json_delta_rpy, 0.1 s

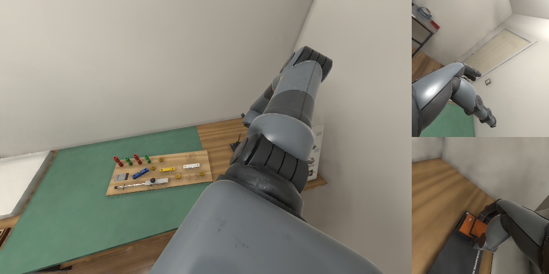R 136 -714 903, 2 0 -100, -70 -71 -1, 45, tips 17 17 123, 26 78 125, 6 79 124, -14 43 56. L 486 277 1418, 74 -67 -2, -66 -74 11, 96, tips 17 13 122, 29 -106 123, 6 -107 125, -18 -107 121. Base. Head -57 48. Camera 94 -66 1548, 37 -56 -74, -83 -55 0

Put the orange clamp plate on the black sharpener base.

{"right": {"position": {"x": 0.3, "y": -0.5, "z": -2.7}, "grip": 0.31}}
